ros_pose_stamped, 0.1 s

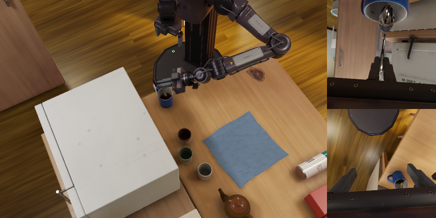R 302 59 982, 0 0 -100, 0 100 0, 110. L 494 126 898, 47 -80 -37, 86 51 0, 7. Camera 1174 689 2353, -36 -29 -89, -54 84 -6
right_pose: {position: {x: 0.3022, y: 0.0588, z: 0.9824}, orientation: {x: 0.000, y: -1.000, z: 0.001, w: 0.001}}
right_gripper: {position: 0.1100}
left_pose: {position: {x: 0.4940, y: 0.1258, z: 0.8984}, orientation: {x: 0.410, y: 0.719, z: -0.279, w: 0.487}}
left_gripper: {position: 0.0075}

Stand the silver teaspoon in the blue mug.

right_pose: {position: {x: 0.3019, y: 0.0589, z: 0.9825}, orientation: {x: 0.000, y: -1.000, z: 0.001, w: 0.001}}
left_pose: {position: {x: 0.4919, y: 0.1284, z: 0.8669}, orientation: {x: 0.409, y: 0.719, z: -0.279, w: 0.487}}
left_gripper: {position: 0.0000}
